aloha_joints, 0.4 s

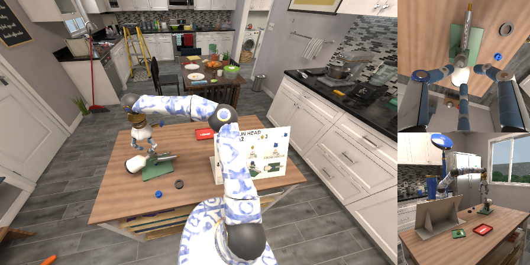R joints 7 55 83 83 -56 84 -97, 479 316 230, 6 6 -100, -98 19 -4, 43, tips 0 -30 146, 26 15 146, -25 15 146. Torso joints 578. Base. Head -10 45. Camera 21 138 745, 69 -12 -71, -17 -98 0
[0.125, 0.954, 1.442, 1.444, -0.980, 1.470, -1.684, 0.30, 0.000, -0.030, 0.146, 0.026, 0.015, 0.146, -0.025, 0.015, 0.146, 0.578, 0.000, 0.000, 0.000, -0.174, 0.787]

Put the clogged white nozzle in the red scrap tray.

[0.036, 0.999, 1.380, 1.305, -0.973, 1.564, -1.746, 0.30, 0.000, -0.030, 0.146, 0.025, 0.015, 0.146, -0.025, 0.015, 0.146, 0.578, 0.000, 0.000, 0.000, -0.173, 0.787]
